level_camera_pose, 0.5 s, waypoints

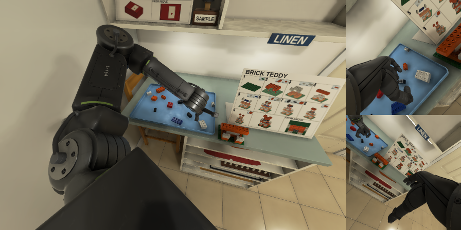R 379 244 -23, 0 100 0, 34 0 94, 81, tips 13 -10 103, 18 89 104, 3 90 105, -11 90 102, -24 88 86. L 131 439 380, 0 100 0, -42 0 -91, 25, tips 13 -13 90, 13 -66 91, 5 -36 62, -8 -34 55, -18 -33 50. Base. Head 43 49. Camera 540, 0 75 66, 100 0 0
R595561244500600500534500594081t500500500i500500500m500500500r500500500l500500500 L533610345500600500458500409025t500500500i500500500m500500500r500500500l500500500 B500500500 E500500

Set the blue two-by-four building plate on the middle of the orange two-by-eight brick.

L507621356500600500450500413027t499501500r500501500l500499500 E499500
